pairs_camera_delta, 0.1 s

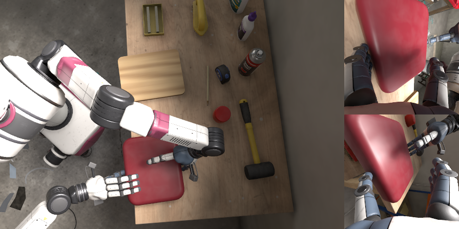R -158 229 893, 87 -18 46, 47 3 -88, 126, tips 0 -78 144, 23 74 147, 0 74 147, -23 74 147. L -16 178 920, -60 40 69, -78 -15 -60, 126, tips 0 76 145, 23 -78 145, 0 -78 145, -23 -78 145. Camera 1009, 0 -16 -99

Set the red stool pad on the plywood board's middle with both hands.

R: position x=+2 y=+0 z=+0 rotation rx=+0.0 ry=+0.5 rz=+0.1 thumb thumb_x=+0 thumb_y=+3 thumb_z=+1 index index_x=+0 index_y=+0 index_z=+0 middle middle_x=+0 middle_y=+0 middle_z=+0 ring ring_x=+0 ring_y=+0 ring_z=+0 | L: position x=-2 y=+1 z=+1 rotation rx=+0.0 ry=-0.6 rz=+0.3 grip=-6 index index_x=+0 index_y=+6 index_z=+2 middle middle_x=+0 middle_y=+6 middle_z=+2 ring ring_x=+0 ring_y=+6 ring_z=+2
